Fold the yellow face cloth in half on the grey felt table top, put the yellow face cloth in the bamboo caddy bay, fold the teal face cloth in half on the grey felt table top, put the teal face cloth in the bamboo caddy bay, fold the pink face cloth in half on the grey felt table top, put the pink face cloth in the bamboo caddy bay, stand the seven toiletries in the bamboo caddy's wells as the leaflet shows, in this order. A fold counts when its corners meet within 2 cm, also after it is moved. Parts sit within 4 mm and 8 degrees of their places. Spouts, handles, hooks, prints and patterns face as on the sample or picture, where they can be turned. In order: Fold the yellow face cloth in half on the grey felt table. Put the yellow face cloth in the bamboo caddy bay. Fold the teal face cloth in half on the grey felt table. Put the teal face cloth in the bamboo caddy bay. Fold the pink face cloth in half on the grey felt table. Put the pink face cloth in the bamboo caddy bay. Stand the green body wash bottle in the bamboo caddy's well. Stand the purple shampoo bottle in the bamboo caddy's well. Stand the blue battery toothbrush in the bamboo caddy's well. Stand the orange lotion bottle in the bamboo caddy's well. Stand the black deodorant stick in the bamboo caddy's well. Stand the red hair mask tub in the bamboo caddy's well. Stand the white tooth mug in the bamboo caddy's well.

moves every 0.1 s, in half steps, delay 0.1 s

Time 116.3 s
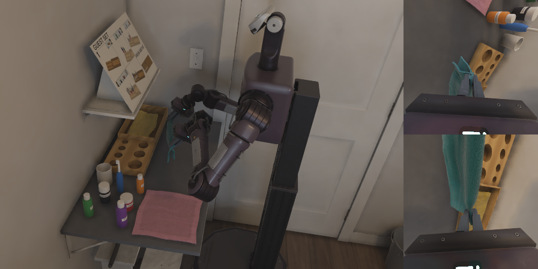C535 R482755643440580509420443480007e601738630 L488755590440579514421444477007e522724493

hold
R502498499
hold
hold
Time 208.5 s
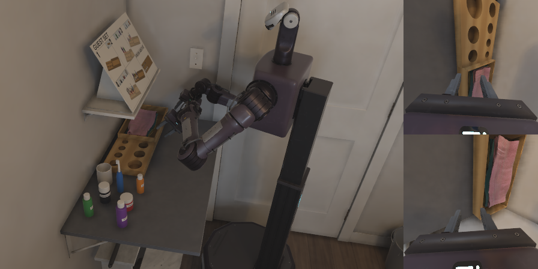C535 R491763679449584520415448503045e603740646 L471762627434573515429432516045e510718529

hold
hold
hold
hold
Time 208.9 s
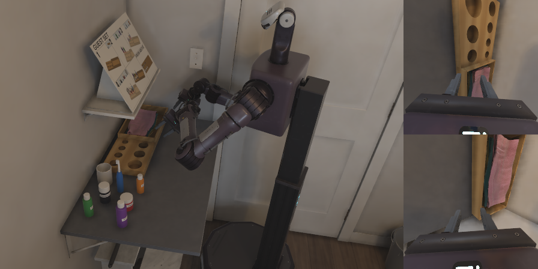C535 R492762678449583521415447503045e604740646 L472761626433573515429431516045e510718529

hold
hold
L503496495496504503500
L502494491493508504500
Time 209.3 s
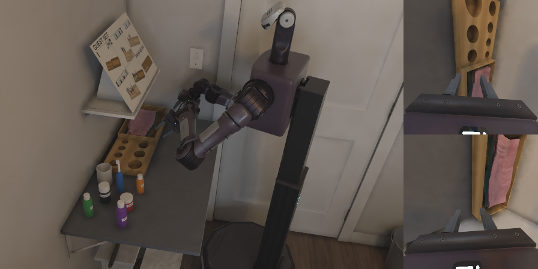C535 R491763679449584521415448503045e604740646 L472762627433573515429432516045e509718528

L500494488489510504500
L497494486485514507500
L495492485479518508500
L492492481477520509500
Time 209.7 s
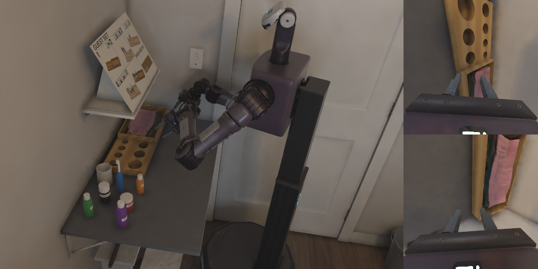C535 R492762678449584521415448503045e604740646 L471761624431571515434431530045e508716527

L492492479477522509500
L494492479477522509500
L494492479477520509500
L492492479475520509500
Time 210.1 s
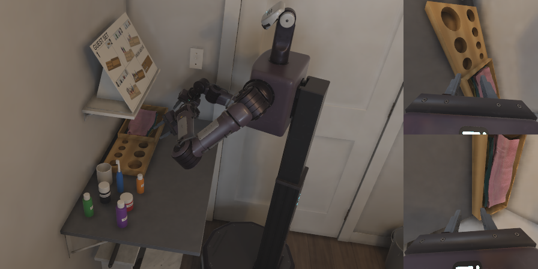C535 R492762678449584521415447503045e604740646 L469759620429569514446434552045e506713524

L491494477475520507500
L491496477477520507500
L493496477477520507500
L491496475475520507505
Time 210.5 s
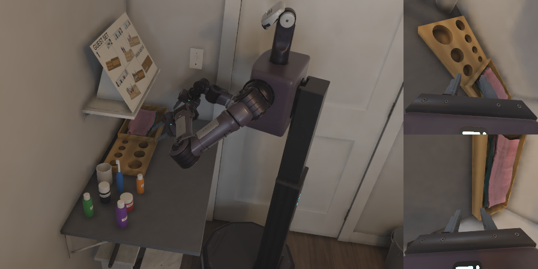C535 R492762678449584521415448503045e604740646 L467758615427567512459443571045e504709521

L491498475475520507500
L491498475475520507508
L489498476477520507500
L489498476477520507503
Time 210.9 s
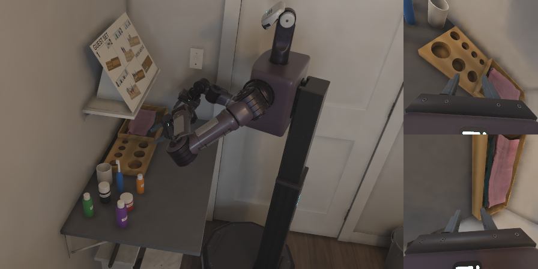C535 R492762678449584521415448503045e604740646 L464758609425565511474456586053e501704518

L488496474475520507500
L488498474475520505503
L488498474475520505500
L488498474475520507503
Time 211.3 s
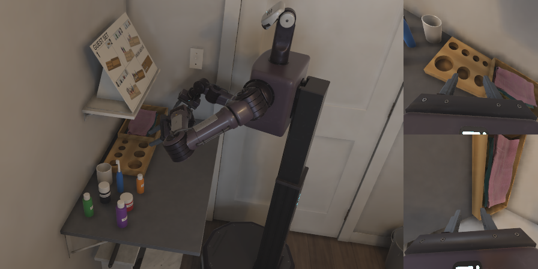C535 R492762678449584521415448503045e604740646 L461758604424564511490472596059e498696515

L486498472475520507500
L487498474476520505500
L489498476478516504500
L492498479482512504503
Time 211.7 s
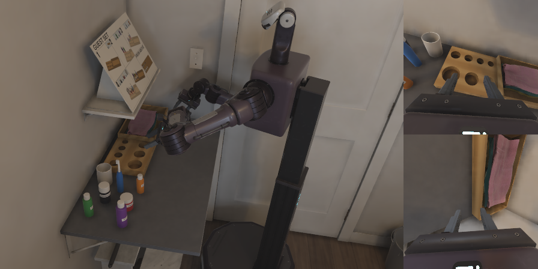C535 R492762678449584521415448503045e604740646 L458758598423562511506491599062e495687513

L495498485486510503500
L498498490492506502500
L499498496496504501500
L502498500
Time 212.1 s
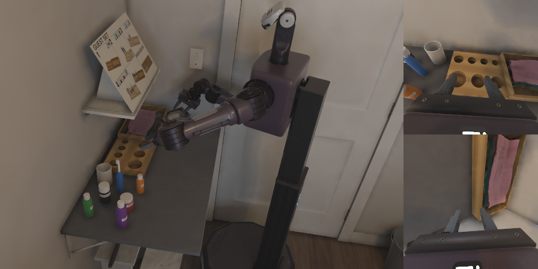C535 R492762678449584521415448503045e604740646 L456758595422562510513500599065e495684512

hold
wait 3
L502498502
L505498503
hold
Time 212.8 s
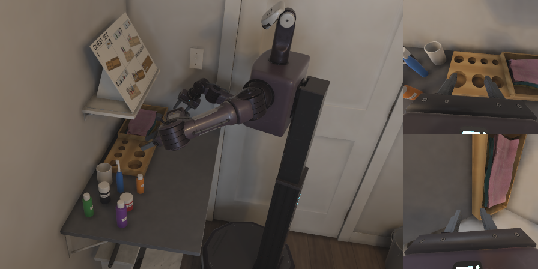C535 R492762678449584521415448503045e604740646 L456758595422562511513500599065e495684512

hold
hold
L504494489500498502500
L507492474500496502500
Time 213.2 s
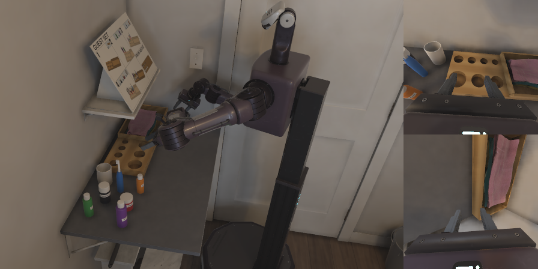C535 R492762678449584521415448503045e604740646 L456758594422561510513500599065e495684511

L510492457500496500500
L511490445500494500500
L509486433500492500500
L505486425500490500500
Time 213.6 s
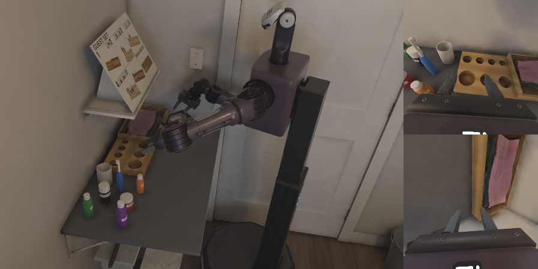C535 R492762678449584521415447503045e604740646 L458756582421562507508500600065e499680502

L501486424500490500500
L499486425500490500500
L497486425500488502500
L494486424500488502500
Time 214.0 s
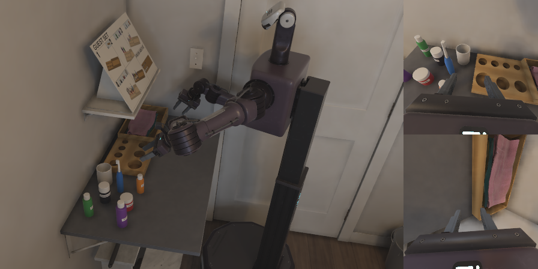C535 R492762678449584521415448503045e604740646 L457753565421561500500499600065e506672490

L492486424498488500500
L490486424498486500496
L484486422500484500500
L476484423500484500494
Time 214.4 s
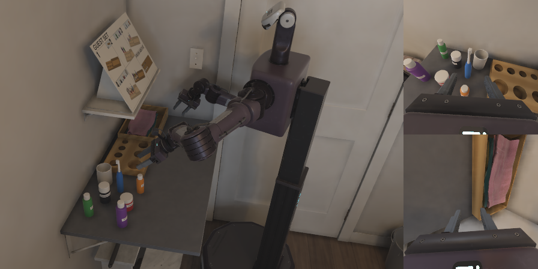C535 R492762678449584521415448503045e604740646 L454750548421561492489500599065e518669480

L470484424500484500500
L465484428500484500500
L462486432500484500500
L461492441500484500500
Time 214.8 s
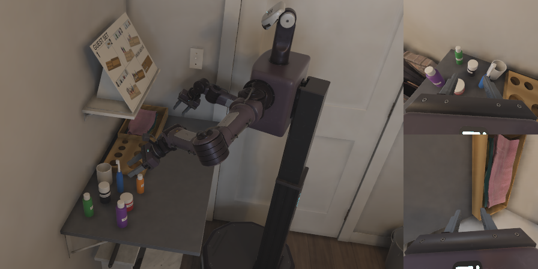C535 R492762678449584521415448503045e604740646 L446747532423562482477500597059e525668475

L455500450498486500500
L448508458498486502500
L442522465500488502497
L439532470500490500500e453500530
